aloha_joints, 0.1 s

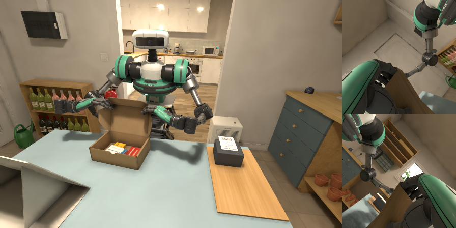R joints 41 36 -20 86 134 -92 -86, 453 -122 983, -9 80 -59, -34 53 78, 58, tips 14 10 125, 22 84 125, 4 83 125, -13 84 122, -27 86 109. L joints 41 33 -18 86 131 -93 -85, 457 111 982, -9 -81 -59, 34 53 -78, 58, tips 14 -10 124, 21 -84 125, 4 -83 125, -12 -84 121, -27 -86 109. Torso joints 220. Base. Camera 1113 345 1341, -89 -17 -43, -21 98 4
[0.711, 0.583, -0.319, 1.497, 2.281, -1.616, -1.484, 0.61, 0.014, -0.010, 0.124, 0.021, -0.084, 0.125, 0.004, -0.083, 0.125, -0.012, -0.084, 0.121, -0.027, -0.086, 0.109, 0.711, 0.637, -0.341, 1.506, 2.331, -1.610, -1.506, 0.61, 0.014, 0.010, 0.125, 0.022, 0.084, 0.125, 0.004, 0.083, 0.125, -0.013, 0.084, 0.122, -0.027, 0.086, 0.109, 0.220, 0.000, 0.000, 0.000]

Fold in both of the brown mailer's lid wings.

[0.764, 0.520, -0.346, 1.373, 2.308, -1.624, -1.435, 0.59, 0.011, -0.011, 0.124, 0.022, -0.083, 0.125, 0.004, -0.084, 0.125, -0.012, -0.084, 0.121, -0.027, -0.086, 0.109, 0.763, 0.572, -0.368, 1.379, 2.359, -1.624, -1.460, 0.58, 0.011, 0.011, 0.124, 0.022, 0.081, 0.125, 0.003, 0.084, 0.125, -0.013, 0.084, 0.122, -0.028, 0.085, 0.109, 0.220, 0.000, 0.000, 0.000]
